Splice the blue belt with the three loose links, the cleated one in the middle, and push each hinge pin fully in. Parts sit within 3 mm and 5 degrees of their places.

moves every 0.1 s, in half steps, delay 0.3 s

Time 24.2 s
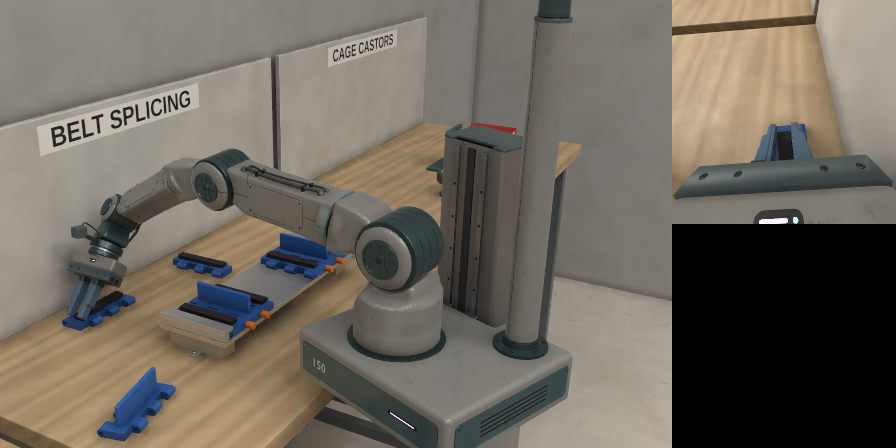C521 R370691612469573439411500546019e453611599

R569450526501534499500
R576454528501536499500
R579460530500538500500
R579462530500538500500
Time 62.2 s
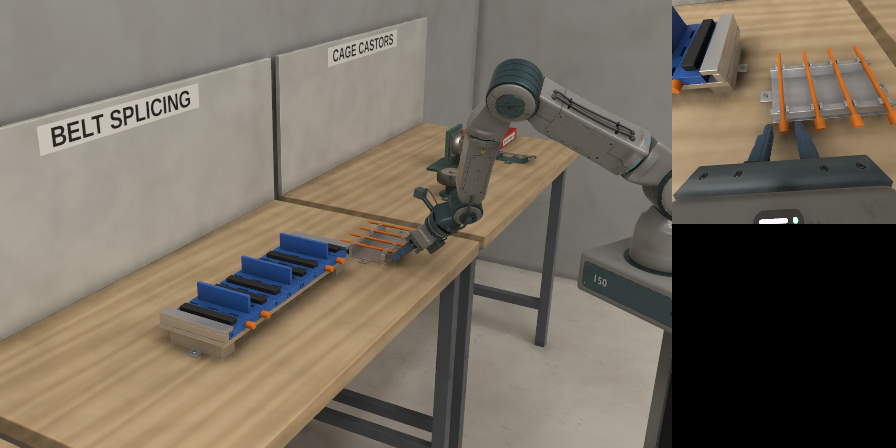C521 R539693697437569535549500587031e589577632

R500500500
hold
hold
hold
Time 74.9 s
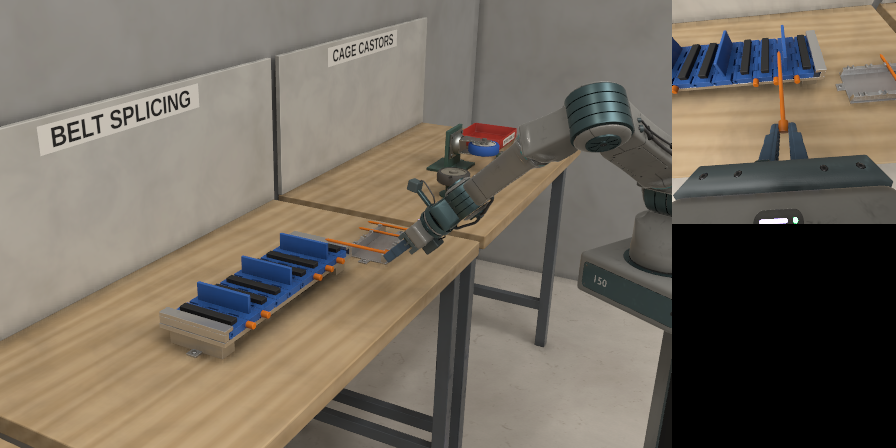C521 R530673641438570535549500587012e613577568

R478546427e510548466
R475536457
R474524484
R482512499
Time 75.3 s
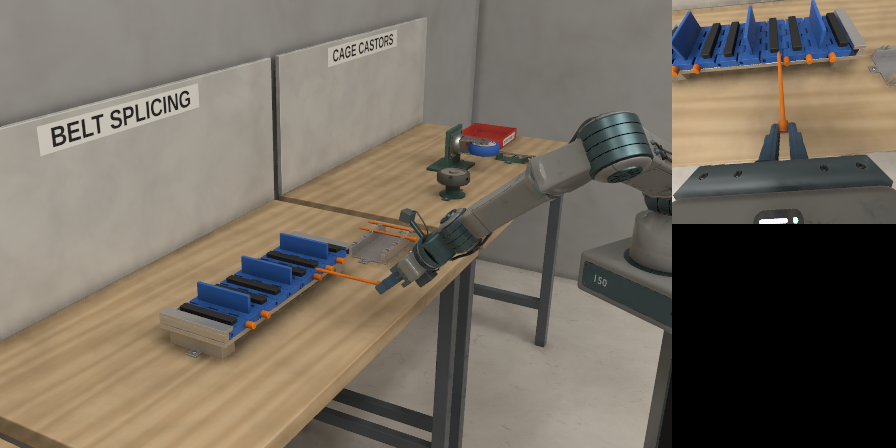C521 R526683622438570535549500587012e616588558

hold
hold
hold
hold
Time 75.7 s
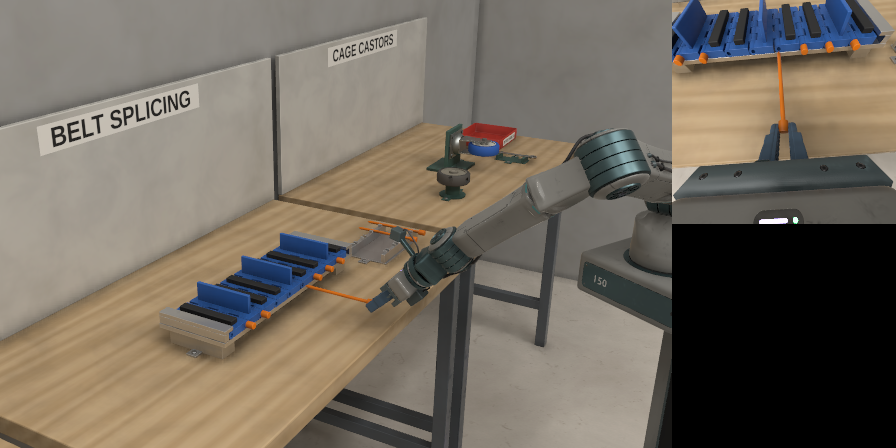C521 R522688619438570535549500587012e614591558

hold
hold
R493498507
R486498512499500501500
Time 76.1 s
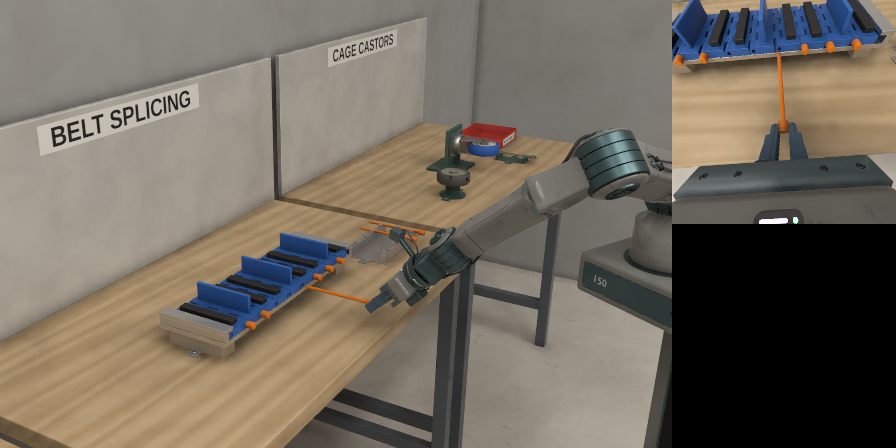C521 R522687618438570535549500587012e614591558

R482498513
R479498513
R467498518
R455500524
R444500530
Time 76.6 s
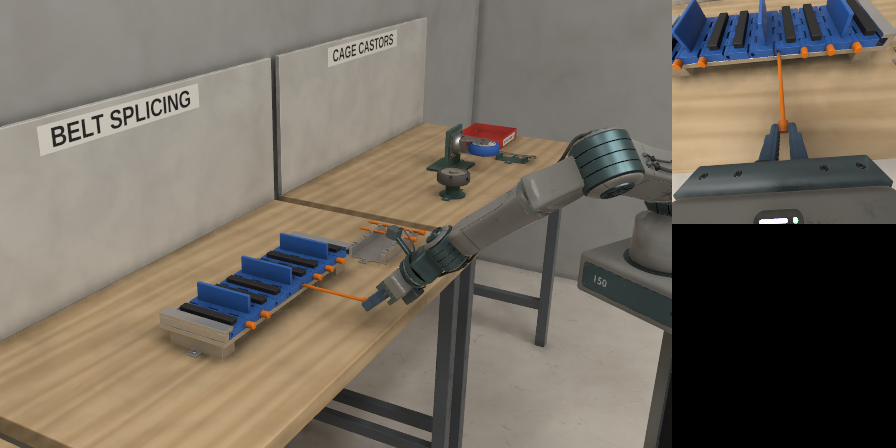C521 R519687621437570535549501587012e611591561

R441498530
R439498533
R440498534
R440500534
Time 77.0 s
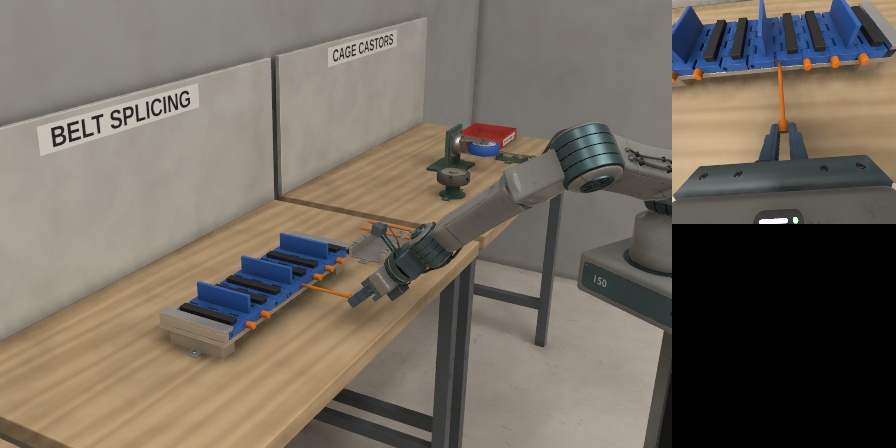C521 R510687625437570535549500587012e603590570

R441498533
R444500530
R450498527
R461498521
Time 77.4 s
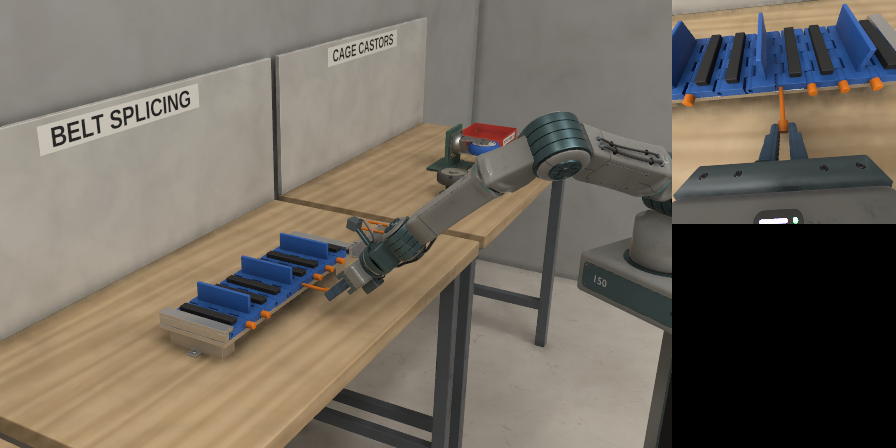C521 R498687632437570535549500587012e594589584

R473498513
hold
R496498502
hold
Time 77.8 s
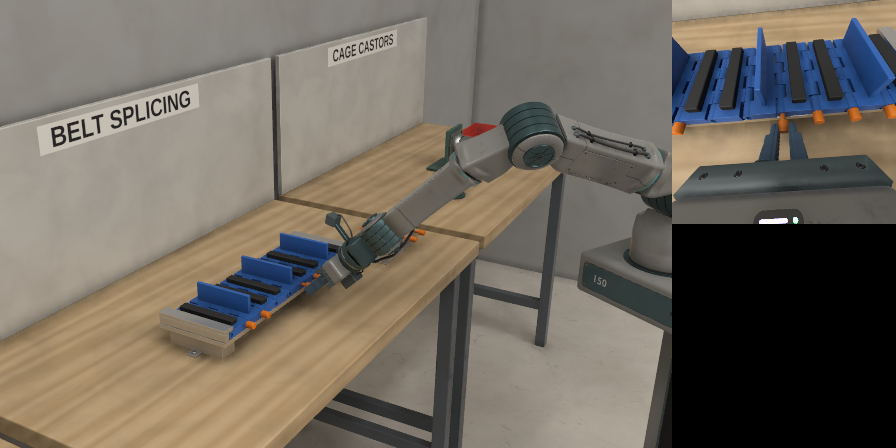C521 R488687637437570534549501587012e589589596

hold
hold
hold
hold
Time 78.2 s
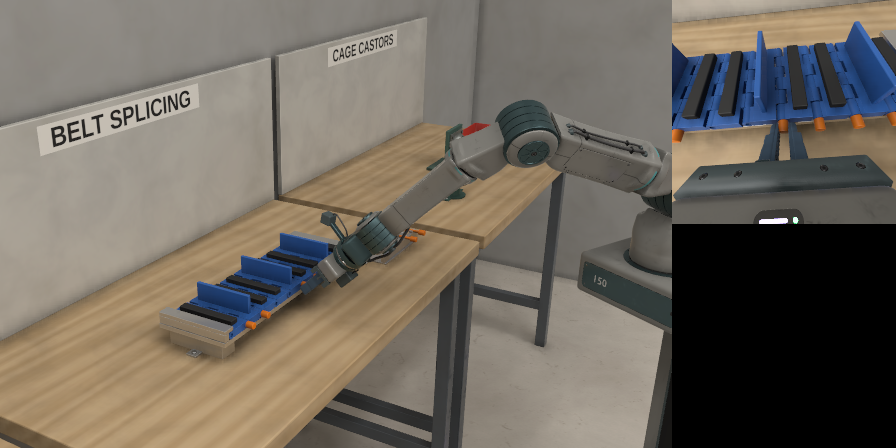C521 R487687638437570534549501587012e588589597

R500498500500500500516
hold
hold
hold
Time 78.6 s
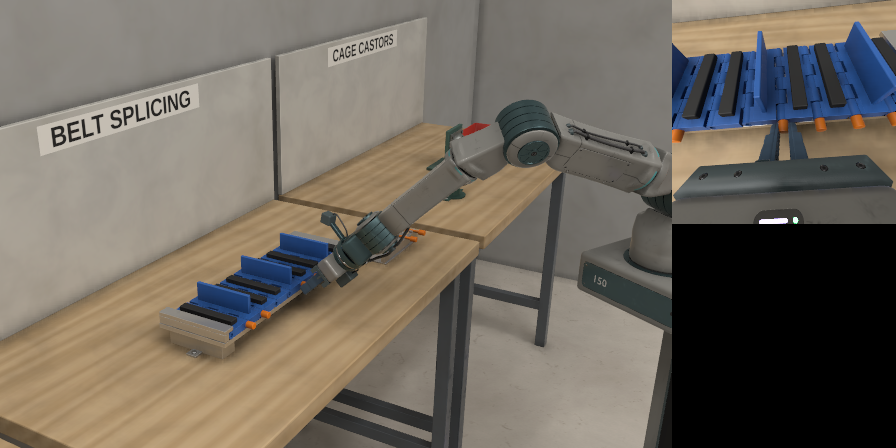C521 R487687638437570534549501587027e588589597

hold
hold
R514486502
R530472509
R549470535
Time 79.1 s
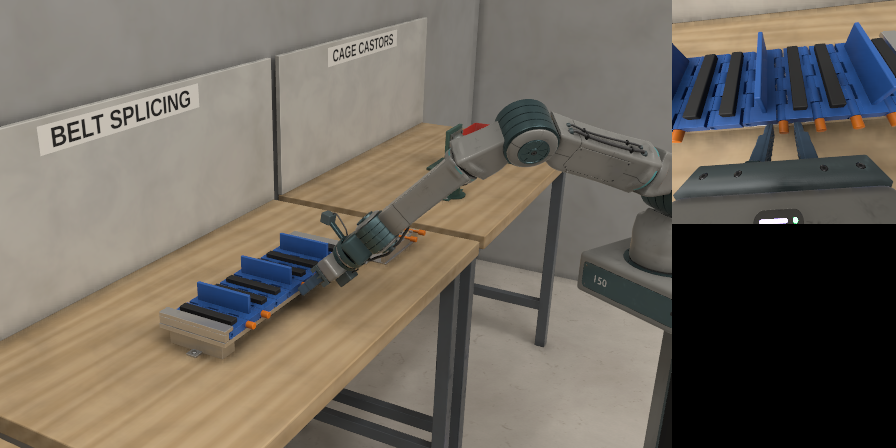C521 R487687638437570534549501587028e588588597

R561482563
R569490584
R570492589
R572490590
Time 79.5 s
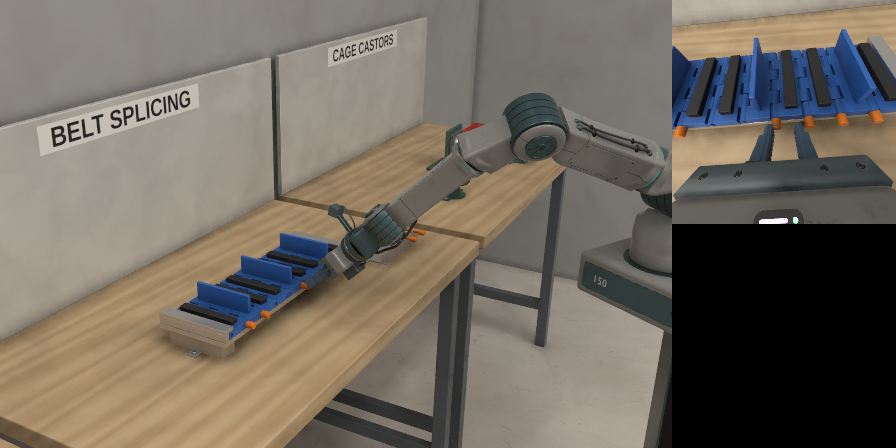C521 R494682642437570534549501587028e592585591

R572492590
R572494590
R572496590500500500514
R572496590
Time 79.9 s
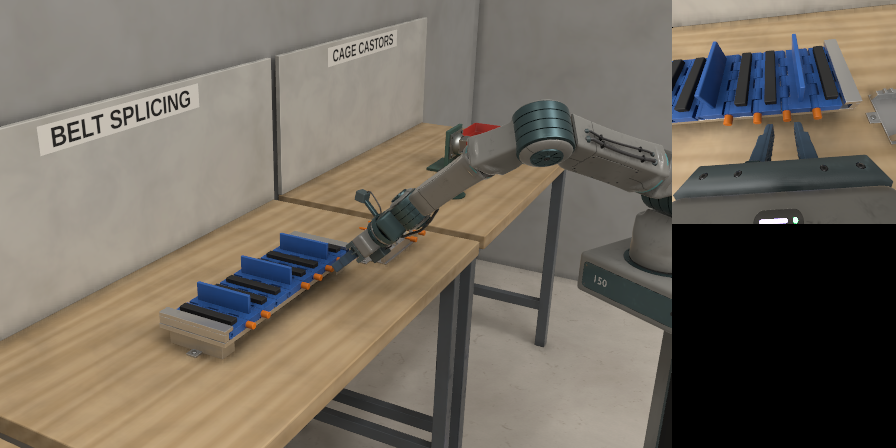C521 R508680660437570534548501587028e593587588

R572498590
R570500589e478516535
R570502586501500499500e477520542
R567502583
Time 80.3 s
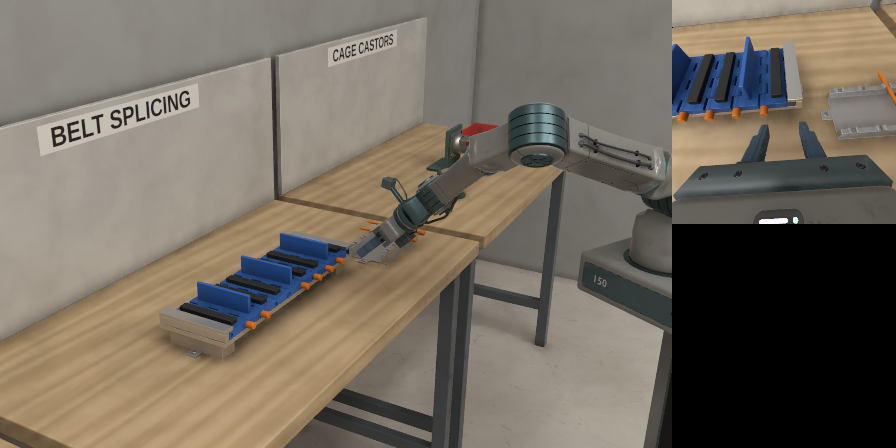C521 R523679678437570534548501588042e590588594

R566504582
R564506580
R563508579e478522564
R560508576
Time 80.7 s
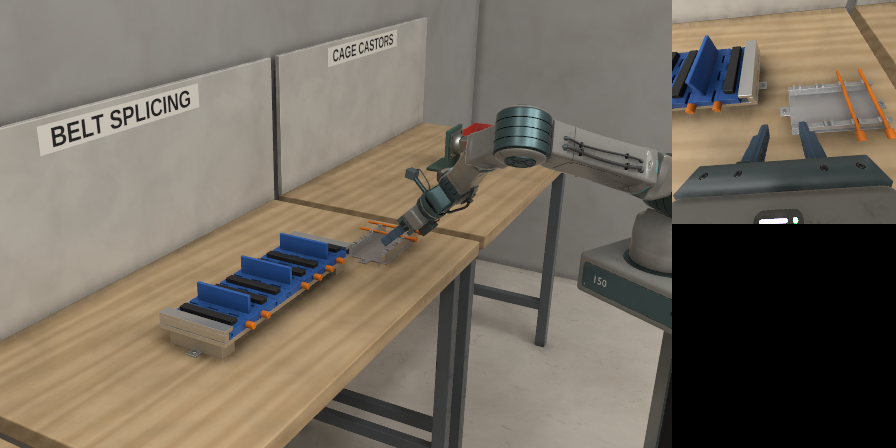C521 R537679695437570534548500588042e586591604

R556510569
R544508555
R531506537
R515502519e495512514
